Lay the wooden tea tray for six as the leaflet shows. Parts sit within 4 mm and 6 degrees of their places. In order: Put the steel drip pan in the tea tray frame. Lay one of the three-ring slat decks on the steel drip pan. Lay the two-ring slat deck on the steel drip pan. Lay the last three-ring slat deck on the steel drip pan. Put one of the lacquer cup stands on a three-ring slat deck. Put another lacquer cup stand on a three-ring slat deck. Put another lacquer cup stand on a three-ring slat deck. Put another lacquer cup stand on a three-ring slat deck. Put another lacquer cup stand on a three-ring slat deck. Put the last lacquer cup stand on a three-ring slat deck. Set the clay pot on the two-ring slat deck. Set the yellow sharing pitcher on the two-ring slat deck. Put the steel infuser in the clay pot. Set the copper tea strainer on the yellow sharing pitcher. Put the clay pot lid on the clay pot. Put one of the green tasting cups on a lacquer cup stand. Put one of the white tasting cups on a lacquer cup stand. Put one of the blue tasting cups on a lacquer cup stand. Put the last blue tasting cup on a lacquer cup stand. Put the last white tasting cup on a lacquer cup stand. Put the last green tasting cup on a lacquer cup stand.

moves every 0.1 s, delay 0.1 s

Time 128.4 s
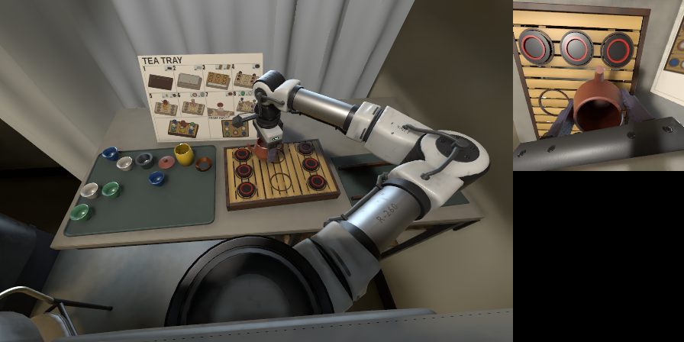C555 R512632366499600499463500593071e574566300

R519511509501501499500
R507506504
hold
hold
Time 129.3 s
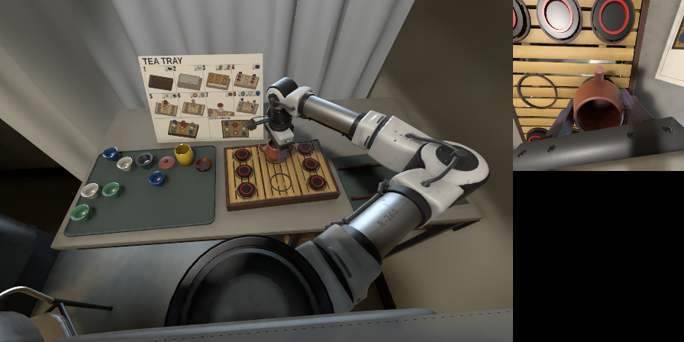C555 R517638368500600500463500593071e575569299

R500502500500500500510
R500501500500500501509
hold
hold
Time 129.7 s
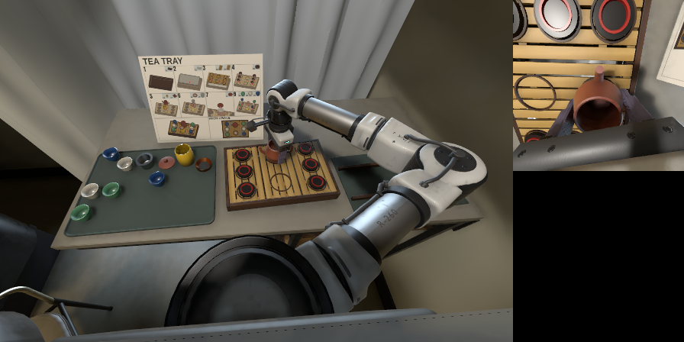C555 R517639368500600500463500593071e575569299

hold
hold
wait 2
R500493500
R500484500
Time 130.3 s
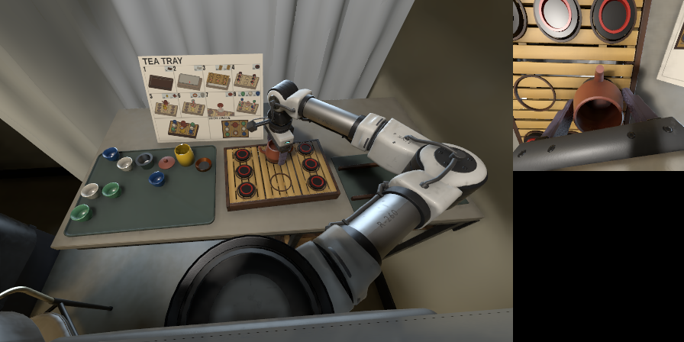C555 R517639368499600500463500593080e575570299

R500472500
R498465500
R493469500500495499500
R487479500499490499490
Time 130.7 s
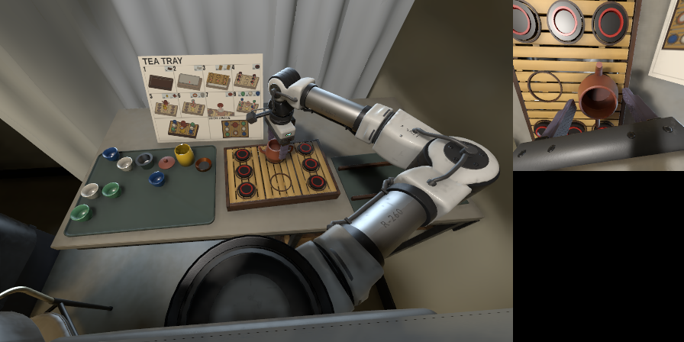C555 R517629368499600500464499593080e575564298

R481488500499485500500
R477492501500482500500
R476494500500480500500
R475496500500480500500
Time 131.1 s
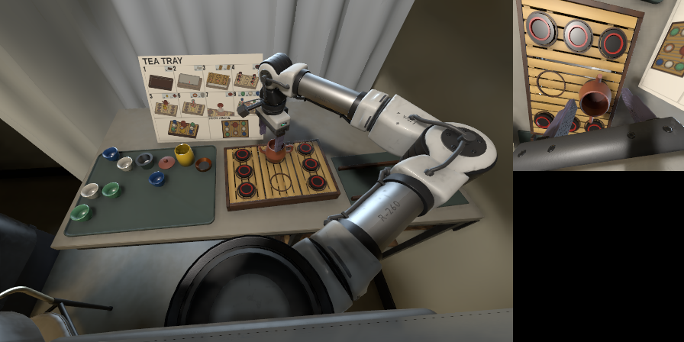C555 R509622368500600500443500582070e571561304

R475498501500480500500
R475499501500480500500
R475499501500480500500
R475499500500480500500
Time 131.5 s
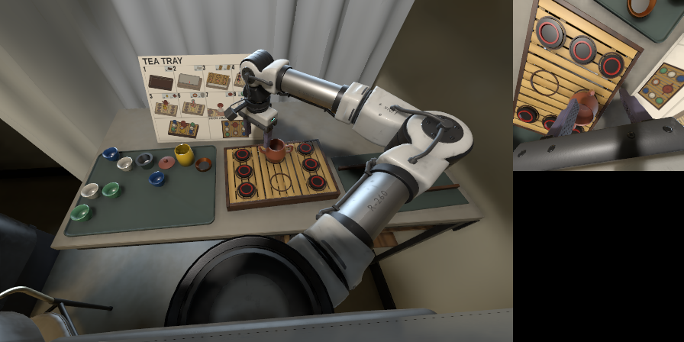C555 R499621369500600499422500563070e566561310

R475500501500480500500
R476500501500480500500
R475501501500480501500
R475501500500480501500e486506514
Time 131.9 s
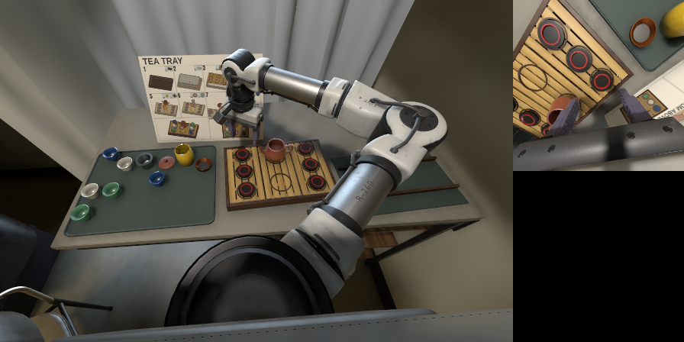C555 R488621369500600499407501538070e560561316

R475501500500480500500e484506515
R475501500501480500500
R475501501501480500500
R475502501500480500500
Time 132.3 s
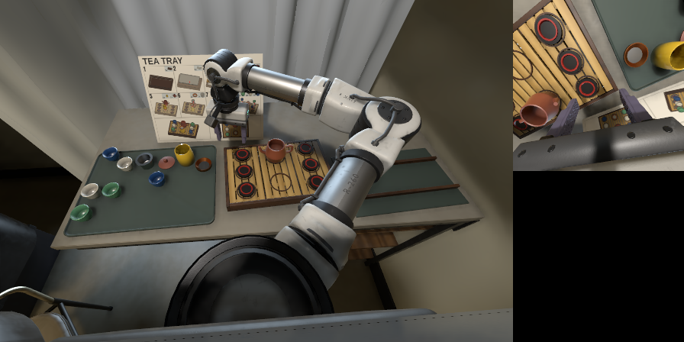C555 R479621369500600500401500514070e556563321

R476502501500480500500
R476502501500480500500
R475502500500481500500
R475503500500481500500
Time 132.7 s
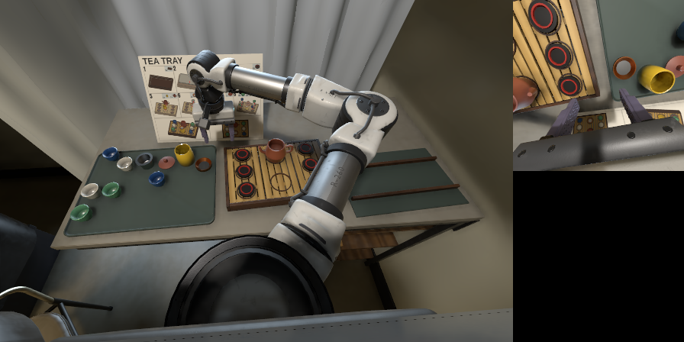C555 R468622370500600500402500481070e546564328

R475504501500480500500
R475504501500480500500
R475504500500480501500
R475504500500480501500
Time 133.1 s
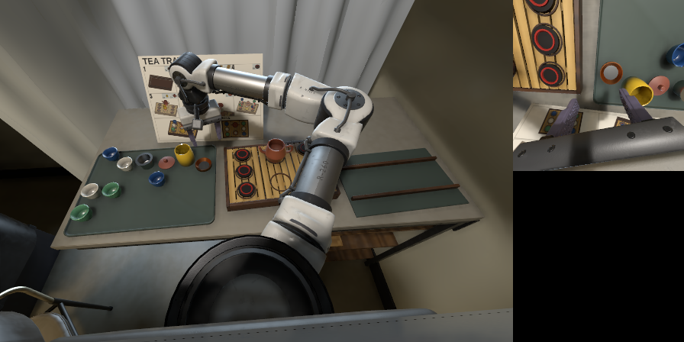C555 R458624370500600500411500455070e538565332

R475504500500480500500
R475504501501480500500
R475505501501480500500
R476506501500481500500
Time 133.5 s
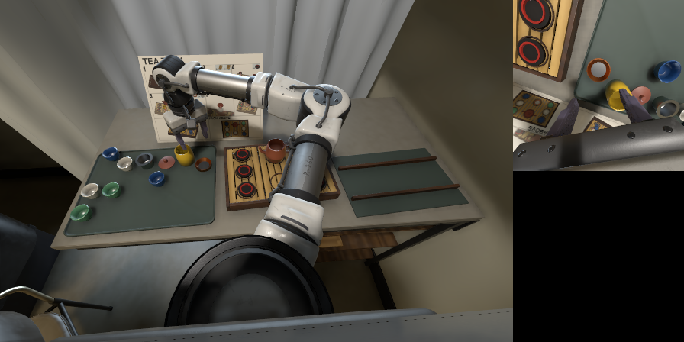C555 R447625370500600500428500431070e530566336

R477508500500481500500
R478509501500483500500
R483509500500487500500
R489508500500492501500
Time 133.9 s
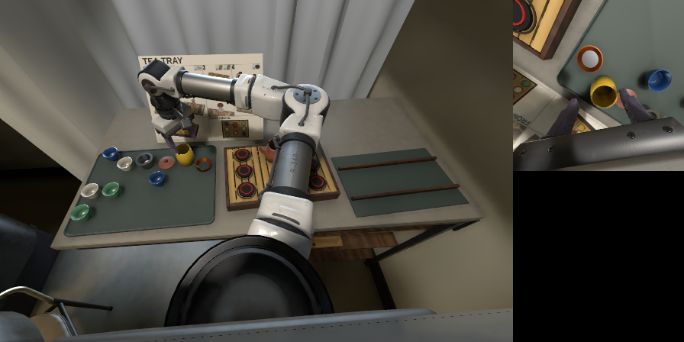C555 R439628370500600500446500416070e523568338

R496505500500496501500
hold
hold
R500507500
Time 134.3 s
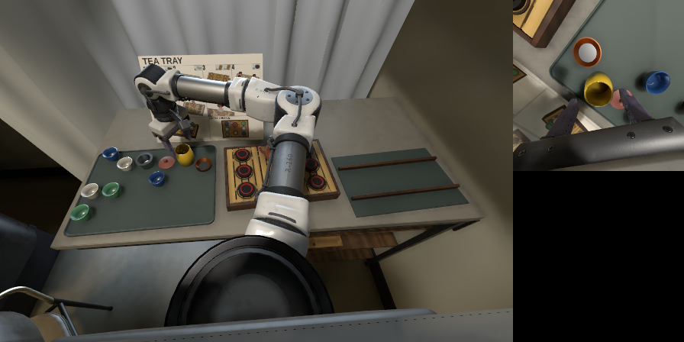C555 R436630370500600499453499412070e521569339

R500516500
R501527500
R500533500
R500529500
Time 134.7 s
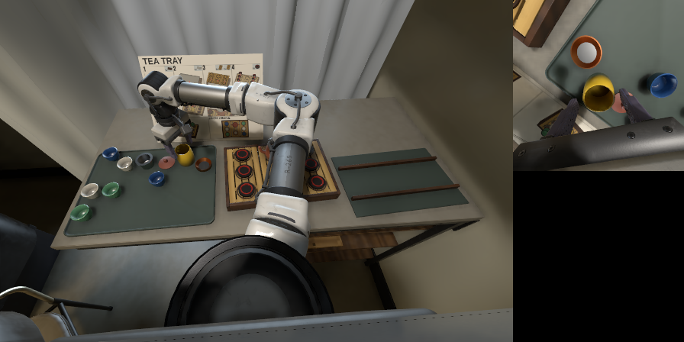C555 R436636370500600500452499412070e521572339

R500518500
R500508500
hold
hold
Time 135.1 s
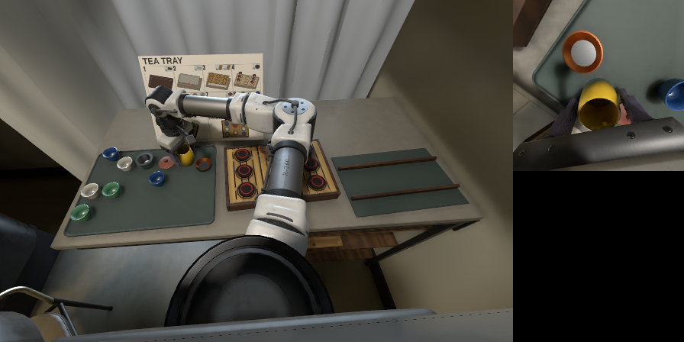C555 R436645370500600500452499412070e521576339

R500500500500500500483
hold
hold
hold
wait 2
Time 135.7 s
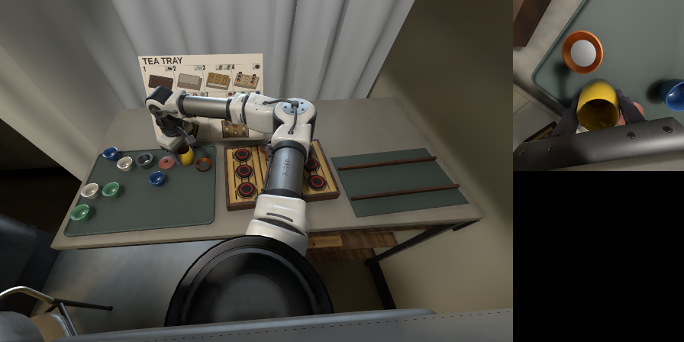C555 R436645370500600500452499412058e521576339

hold
R500500500500500500495
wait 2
R502492500500499500500
R505484498500497500500e505494499
R514477495501492500500e515491497
R523475491501486500500
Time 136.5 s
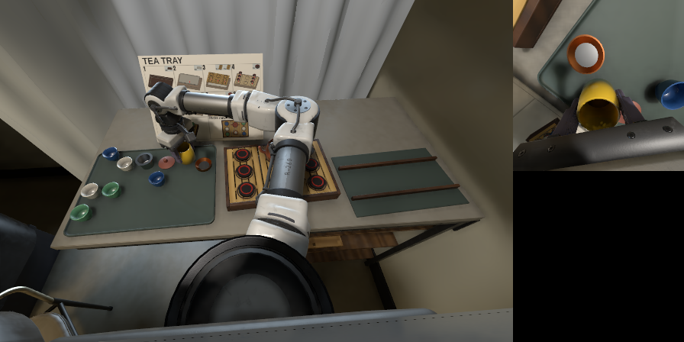C555 R438641370500600500455500411058e522575339

R531478490500482499500
R533483489499480499500
R534488488499480499500
R534490488500480500500
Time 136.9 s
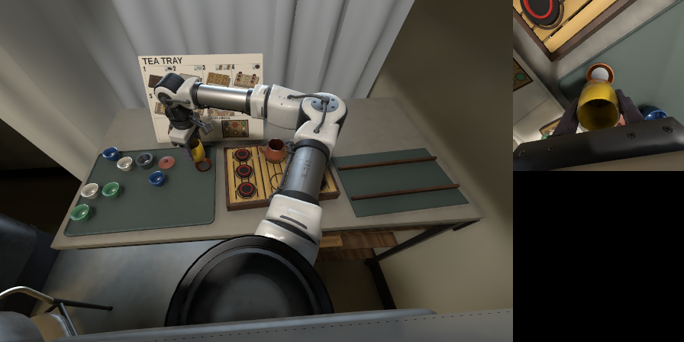C555 R450633366500600500479500402058e533570335

R534492488500480500500
R534494488500480500500
R533495488500480499500
R533495489500481499500
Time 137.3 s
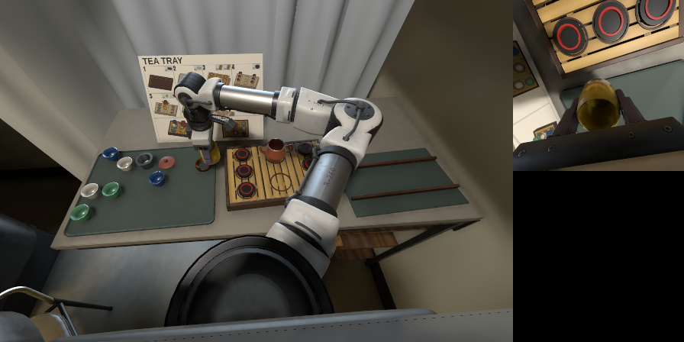C555 R464630360500600500508500400058e547569328

R533496489499481500500
R534497489499480500500
R534498488500480500500
R534498488500480499500
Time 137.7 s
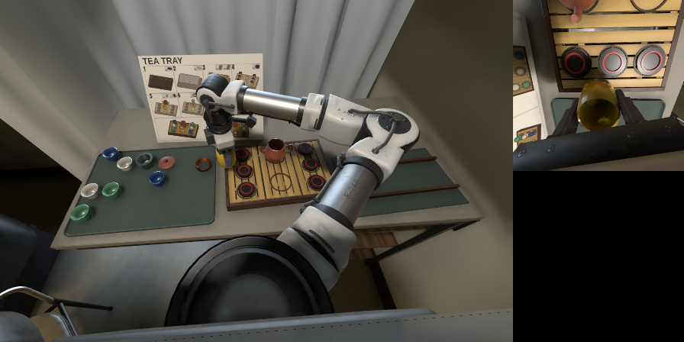C555 R478628356500600500536500407058e558568319

R533499488500480499500
R533499488500480499500
R534500488500480500500
R534500489499480500500
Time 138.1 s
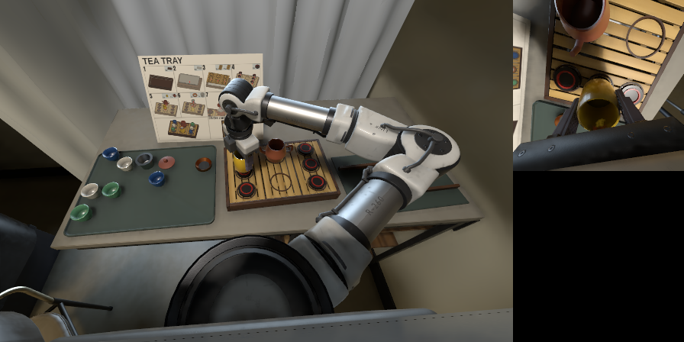C555 R491628351500600501561500420058e569568308

R534501489499480500500
R533502489500480499500
R533503488500480499500e518506468
R533504488500480499500
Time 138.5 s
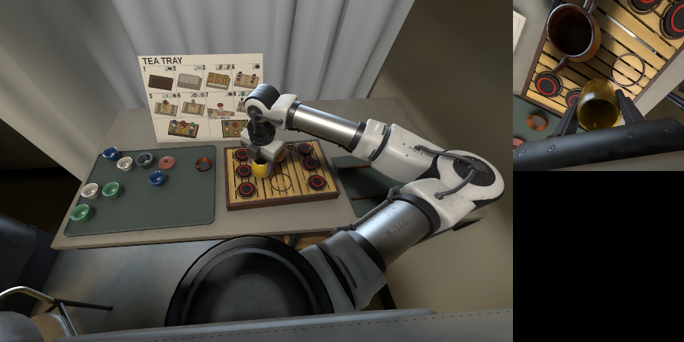C555 R507628345500600500583500444058e580570291

R532505489500481500500
R530506490500483500500
R522508492499487500500
R514508495499492499500
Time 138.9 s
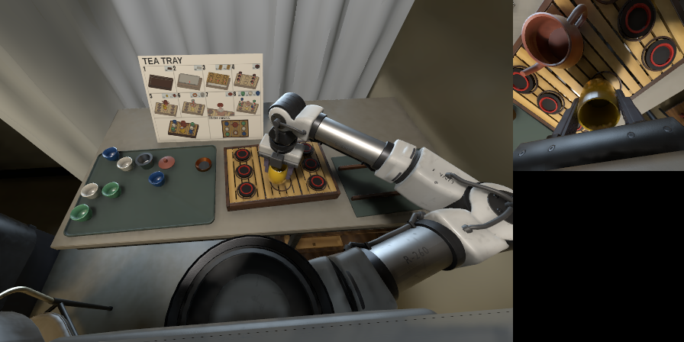C555 R518630342500600500593501463058e584572281

R506506498500496499500
hold
hold
R500499500
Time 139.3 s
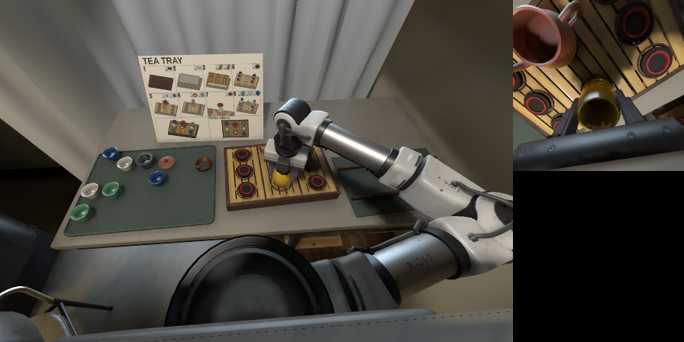C555 R520633341500600500595500469058e585573278

R500500500
R500503500
R499507500
R499509500
R499509500
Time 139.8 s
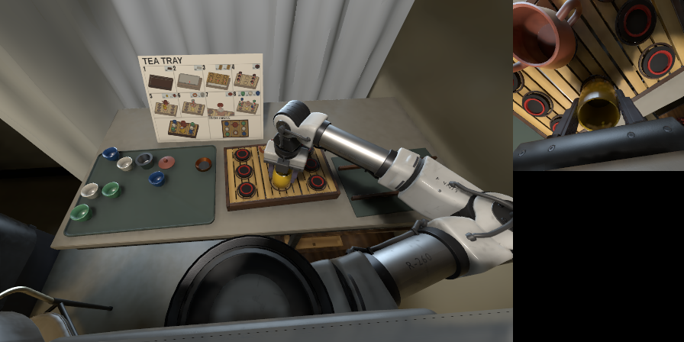C555 R520635340500600500595500469058e585574278

R500505500
R500502500500500500510
R500501500500500500509
hold
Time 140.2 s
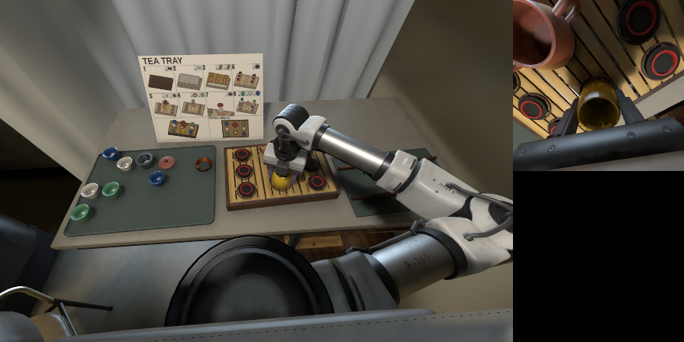C555 R520636341500600500595500469058e585574278

hold
hold
hold
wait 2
R500493500
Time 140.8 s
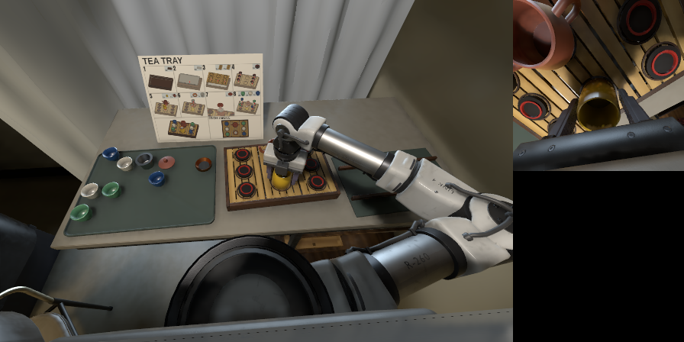C555 R520637341500600500595500469067e585574278

R500484499
R500473499
R498467500
R491469502
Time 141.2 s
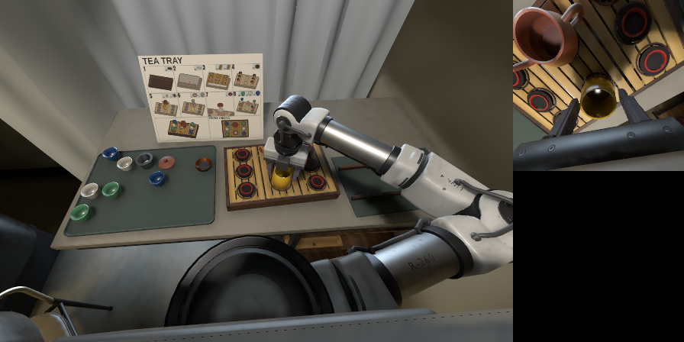C555 R520627340500600500595500468067e585569278

R481477504500501500500
R466486507500502500500
R454491510500503500500
R446495511500503501500e474495550
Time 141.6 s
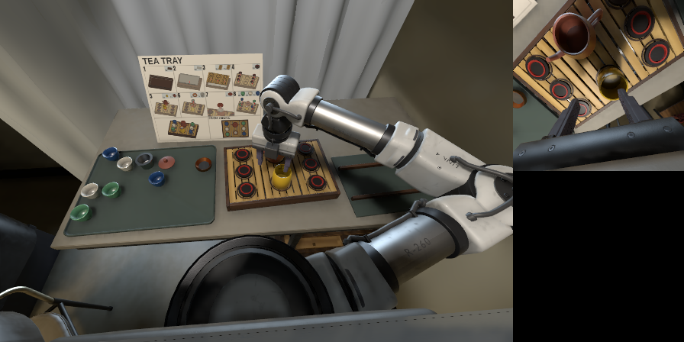C555 R510620343500600500594500467067e582565285

R445498511500504501500e470497550
R444500511500504501500e466497549
R444501511500504500500e463497547
R445502511500503500500
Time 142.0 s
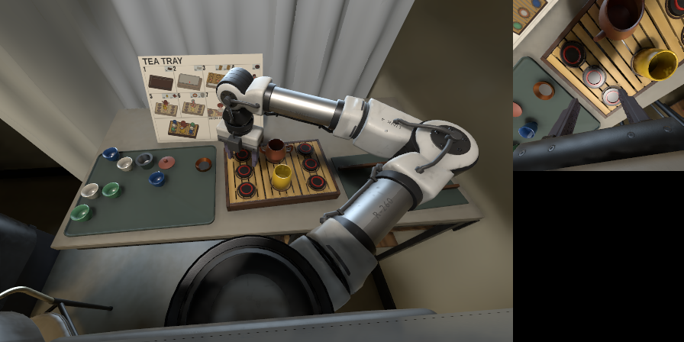C555 R487619347500600500592500462067e570563305

R445502511500503500500
R445503511500503501500
R444504511501504501500
R445505511501504501500
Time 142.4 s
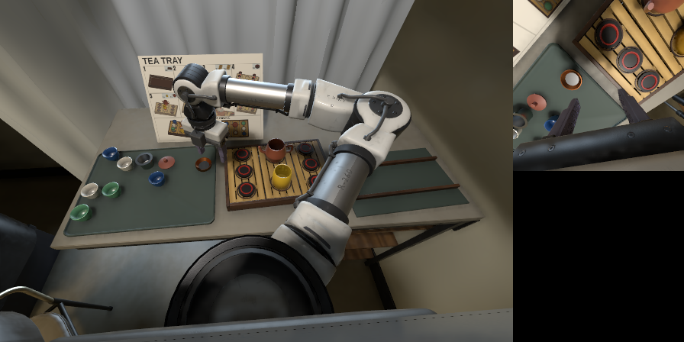C555 R465620352500600499590499457067e553562323

R445505511500503501500
R445506511500503501500
R445506511500503500500
R445508510501504500500
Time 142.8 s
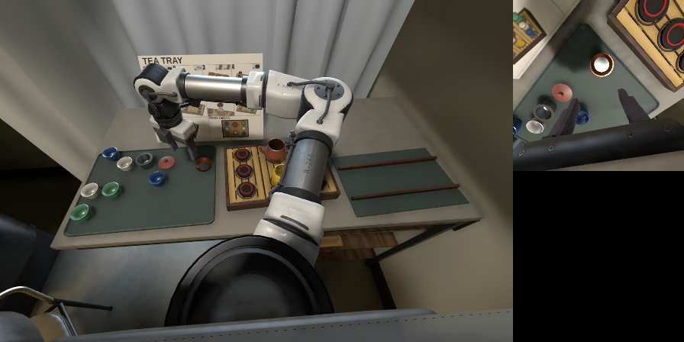C555 R442623357500600500588500453067e532562334

R445509510501504501500
R445510511500503501500
R447511512500503501500
R450514511500503501500
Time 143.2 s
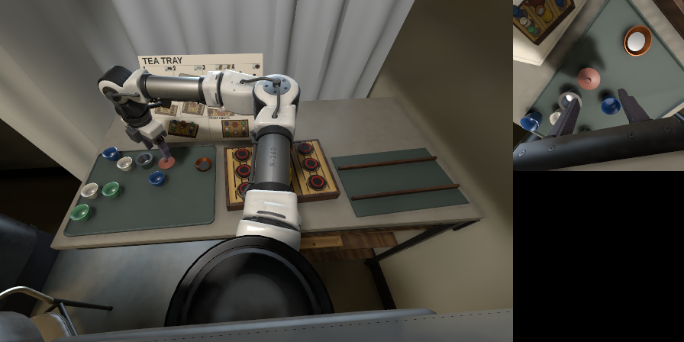C555 R417627362500600499585499448067e504565341

R455516509501503500500
R468515506501502500500
R482512504
R494508503
